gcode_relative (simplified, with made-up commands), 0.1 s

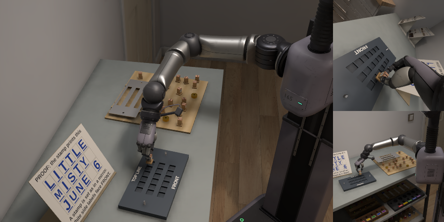R 560 -212 72, -1 0 -100, 84 54 -1, 3, tips 13 29 104, 13 52 105, 5 38 53, -9 36 47. Base. Camera 1098 513 935, -51 -61 -61, -77 64 0

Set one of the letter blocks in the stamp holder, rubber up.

G91 G1 X0.3 Y0.2 Z-3.3 A0.0 B0.0 C0.0 S0.0
